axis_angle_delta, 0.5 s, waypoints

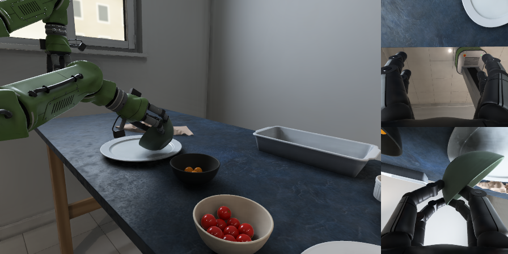R 692 129 1020, 84 -3 -53, -12 96 -24, 0, tips 19 -6 145, 18 8 146, -18 10 146, -18 -4 144. L 503 448 1134, -2 -2 -100, -3 -100 2, 126, tips 18 74 147, 18 -74 147, -18 -74 147, -18 74 147. Camera 299 -437 1189, 65 72 -24, 75 -67 3

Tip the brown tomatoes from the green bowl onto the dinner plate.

right position: -0.1 1.4 0.2; rotation: -0.83 -0.41 0.39 11.5; gripper: 0.0; thumb: -0.1 1.9 -1.1; index: 0.1 -3.4 -2.4; middle: 0.2 -2.9 -1.7; ring: 0.2 2.4 -1.5
left position: 0.0 0.0 0.0
